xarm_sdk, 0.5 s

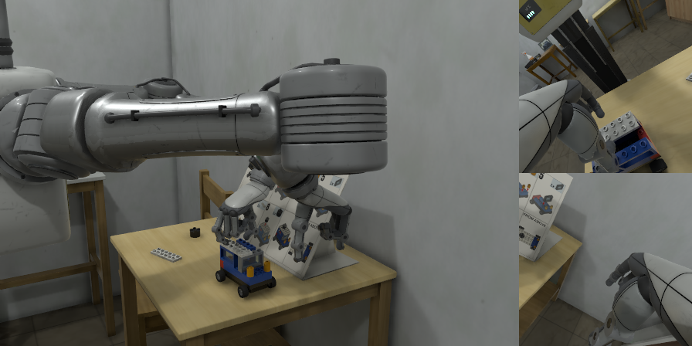R 522 -287 195, 2 9 -100, 99 -14 0, 56, tips 11 2 134, 16 100 136, 7 47 80, -11 43 71. L 527 6 111, -1 1 -100, 100 4 -1, 26, tips 15 -21 122, 17 -81 123, 7 -47 80, -11 -43 71. Base. Camera -83 -928 566, 57 78 -25, 81 -59 0
right.set_servo_cartesian([521.9, -287.0, 195.1, 179.8, -5.1, 82.0])
right.set_gripper_position(455)
right.move_thumb(10.6, 1.8, 134.1)
right.move_index(16.5, 99.8, 135.7)
right.move_middle(6.7, 47.2, 80.0)
right.move_ring(-10.9, 43.4, 71.0)
left.set_servo_cartesian([527.4, 6.2, 110.6, -179.2, -0.5, 92.0])
left.set_gripper_position(215)
left.move_thumb(14.9, -21.3, 122.1)
left.move_index(16.6, -80.6, 123.2)
left.move_middle(7.1, -47.0, 79.6)
left.move_ring(-11.1, -43.4, 70.8)
base.move(0.0, 0.0, 0.0)

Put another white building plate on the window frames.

right.set_servo_cartesian([521.9, -287.1, 195.0, 179.8, -5.1, 82.0])
right.set_gripper_position(453)
right.move_thumb(10.6, 1.9, 134.2)
right.move_middle(6.7, 47.2, 80.1)
right.move_ring(-10.9, 43.5, 70.7)
left.set_servo_cartesian([526.6, 8.6, 120.4, -179.1, -0.5, 92.3])
left.set_gripper_position(209)
left.move_thumb(15.1, -22.7, 122.1)
left.move_index(16.5, -79.1, 123.2)
left.move_middle(7.2, -47.0, 79.5)
left.move_ring(-11.1, -43.8, 70.3)
base.move(0.0, -0.1, 0.0)
